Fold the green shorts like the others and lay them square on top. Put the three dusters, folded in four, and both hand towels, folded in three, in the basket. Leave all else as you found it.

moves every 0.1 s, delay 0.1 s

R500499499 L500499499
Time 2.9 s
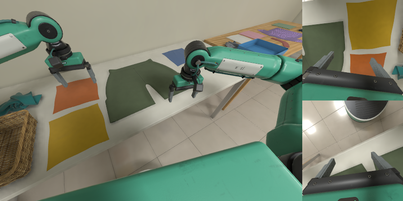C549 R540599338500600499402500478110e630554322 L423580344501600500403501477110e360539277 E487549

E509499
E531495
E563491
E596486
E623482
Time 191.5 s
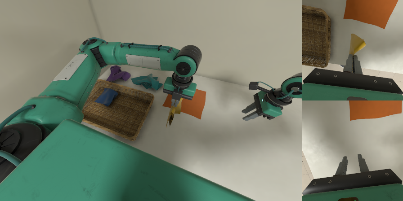C552 R614616316487599505537500593032e660559228 L528599323500600500593500464003e445559358 E522552

hold
hold
hold
hold
hold
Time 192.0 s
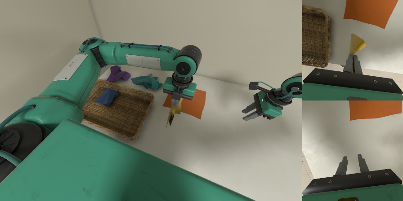C552 R614616316487599505537500593032e660559228 L528599323500600500593500464003e445559358 E522552

hold
hold
hold
L489498501
L478497503500499501500
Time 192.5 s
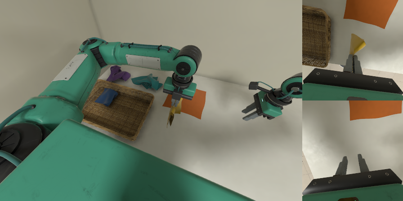C552 R614616316487599505537500593032e660559228 L528599323500600500593500464003e444559358 E522552

L468496504
L463496505501499501500
L460496505501500502500
L461496505500500502500
L461496505500499502500e459493491
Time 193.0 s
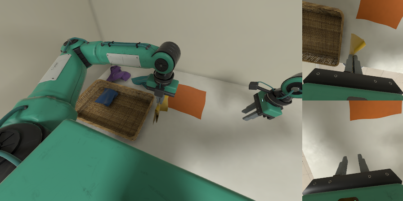C552 R614615316487599506537500593032e660559228 L510597326497600501594503465003e428558357 E522552

L461497506501499503500e458482489
L461496506501500503500e459485487
L461497506501500503500e460494485
L461499505501499503500e462500484
L462498506501499503500e463499481
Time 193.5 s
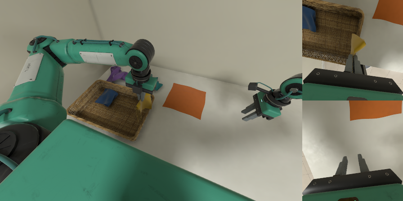C552 R614616316487599505537500593032e660559228 L488597330493600503594508466003e405553350 E522552

L462497506501499503500
L461498506501499503500
L462498507502500503500
L461499506502500503500
L461499507501499503500
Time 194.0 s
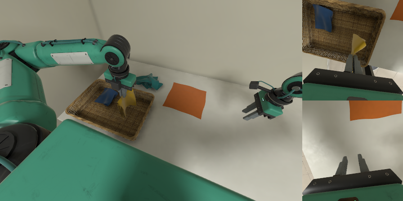C552 R614615316487599506537500593032e660559228 L467595334488599505594513468003e385552338 E522552

L461500507501499503500
L460500507502499504500e469498468
L459500507502499504500
L459500508502499504500
L459501508502499504500
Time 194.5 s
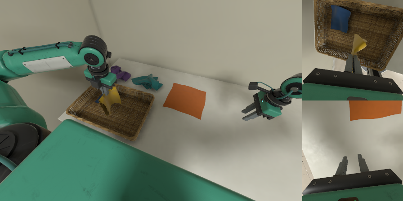C552 R615616316487599505537500593032e660559228 L445596338482598507593520470003e366553319 E522552

L460501508502499504500
L461501508502499504500
L463501508502499505500
L464502507503500505500
L467502507503500505500
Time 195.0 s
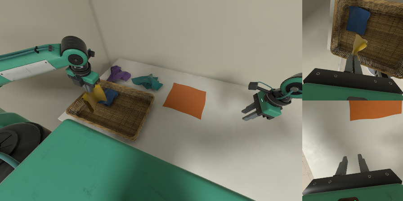C552 R615616316487599505537500593032e660560228 L423597343474596510592528472003e355554300 E522552

L469503507503500506500
L473510507503500506500
L476518506503500507500
L479524505503500507500
L483527504503500506500
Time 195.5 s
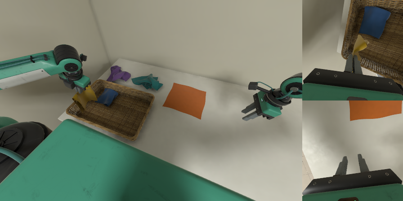C552 R615616316487599505537500593032e660560228 L408604347463592515588540474003e351553289 E522552

L487523503502500505500
L491516501502500504500
L496508500
L499502499
hold
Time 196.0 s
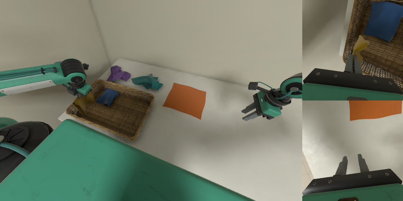C552 R615616316487599505537500593032e660560228 L402613348456588517585547475003e350553287 E522552

hold
hold
hold
L502499498
hold
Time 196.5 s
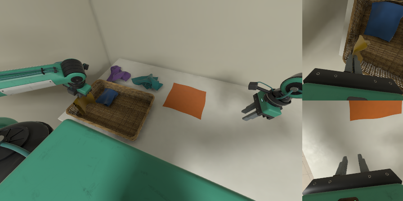C552 R615616316487599505537500593032e660560228 L403613348456588517585547476003e350553287 E522552

hold
hold
hold
hold
hold
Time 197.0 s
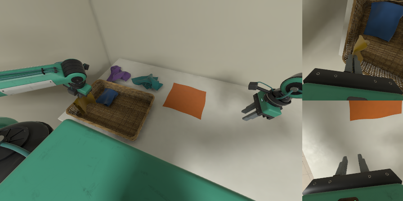C552 R615616316487599505537500593032e660560228 L403613348457588517585547475003e350553288 E522552

hold
hold
hold
hold
hold
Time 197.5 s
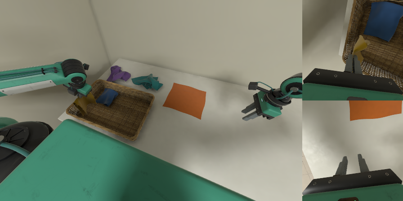C552 R615616316487599505537500593032e660560228 L403613348457588517585547475003e350553288 E522552

hold
hold
hold
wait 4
L494502501
L487505503499501501500
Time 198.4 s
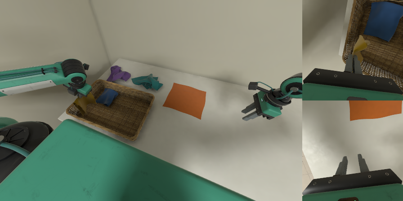C552 R615616316487599505537500593032e660560228 L403614348457588517585547475003e350553288 E522552

L485508504499502501500
L486510504500502500500
L491513502500502500500
L497515499
L503515498500500500500
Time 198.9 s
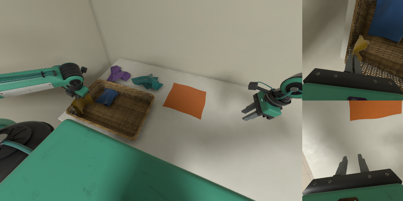C552 R615616316487599505537500593032e661560228 L396620350456588517584547472003e350551284 E522552

L508514496
L512511494
L516508492
L517507491
L518507491
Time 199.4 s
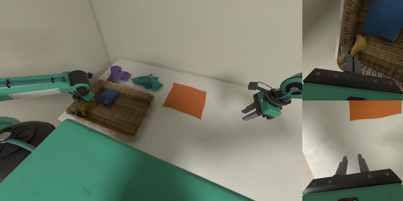C552 R615616316487599505537500593032e660560228 L402627348456588517584547472003e351553290 E522552

L516508492
L515509493
L514511493500501500500
L513513494500501501500
L513513494
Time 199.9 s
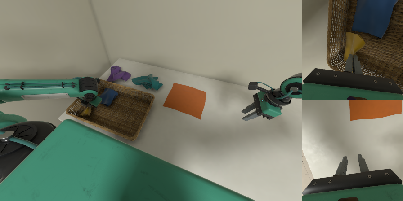C552 R615616316487599505537500593032e660560228 L411632345456588518583547472003e354556298 E522552

L512513494500501501500
L512514494
L512514494500500501500
L512513494
L512513494e510507517
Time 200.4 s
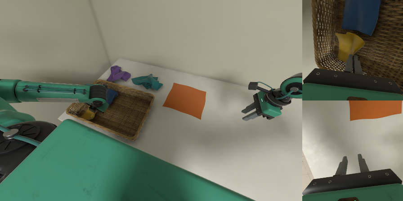C552 R615616316487599505537500593032e660560228 L417640342454587518582549471003e359561307 E522552

L510513494e512505517
L509511496500500501500e510507515
L507509496
L505506496
L503503498
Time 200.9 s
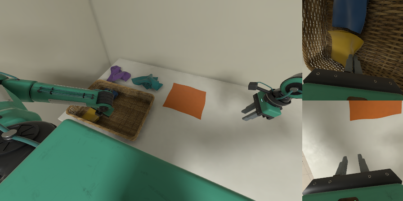C552 R615616316487599505537500593032e660560228 L422647340453587518582550471003e363565314 E522552

L501500499
hold
hold
L501499499501500500517
L503499498501500500523
L510497495
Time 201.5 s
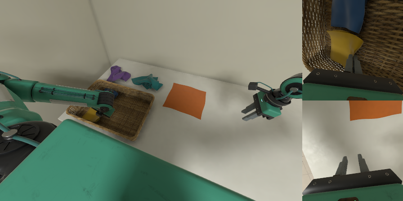C552 R615616316487599505537500593032e660560228 L423648340453587518582550471009e364565315 E522552

L516494494500500500503
L517491495
L514489496500498498500
L511485498500495495500
L509481500500493493500
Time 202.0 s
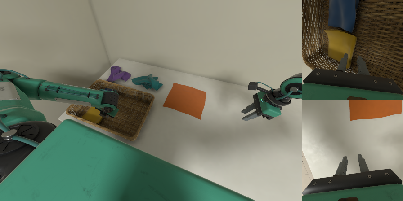C552 R614616316487599505537500593032e660560228 L430644337454587518583549472029e368567320 E522552

L508479501501491491500
L508477502501489489503
L508477503501488488500
L508478504501487489500
L509480504501488491500
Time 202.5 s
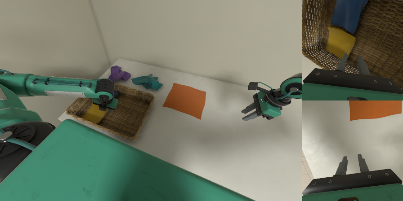C552 R615616316487599505537500593032e660560228 L435633339468594512594533489032e364562315 E522552

L510482504500489493500
L511484505500489494500
L513484507501489494500
L514484507501489494500
L514485508500489495500
